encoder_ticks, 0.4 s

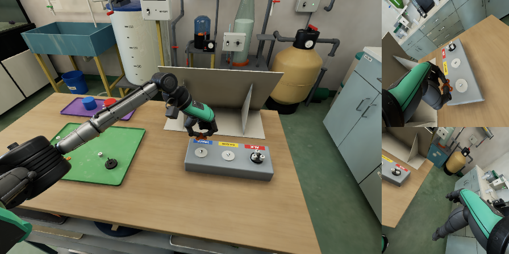R joints 35 112 -26 137 84 -54 44, 381 -321 257, -1 0 -100, 100 0 -1, 96, tips 15 -12 123, 21 106 124, 4 106 125, -13 107 122, -28 104 102. L joints 50 38 -44 89 77 -73 -35, 526 126 104, 0 1 -100, -38 93 1, 2, tips 18 -34 106, 19 -57 108, 7 -44 67, -10 -42 59, -21 -40 54. Torso joints 328. Base. Head 17 39. Camera 103 25 532, 71 23 -66, 30 -96 -1
2451,3324,1752,3602,3009,1438,2544,96,15,-12,123,21,106,124,4,106,125,-13,107,122,-28,104,102,2620,2478,1546,3058,2922,1218,1648,2,18,-34,106,19,-57,108,7,-44,67,-10,-42,59,-21,-40,54,328,0,0,2048,2244,2492

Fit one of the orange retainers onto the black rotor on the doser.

2452,3325,1751,3601,3010,1439,2543,96,15,-12,123,21,106,124,4,106,125,-13,107,122,-28,104,102,2681,2332,1487,2996,2878,1201,1664,0,18,-35,105,19,-53,106,7,-44,67,-10,-41,59,-21,-40,54,328,0,0,2048,2243,2492
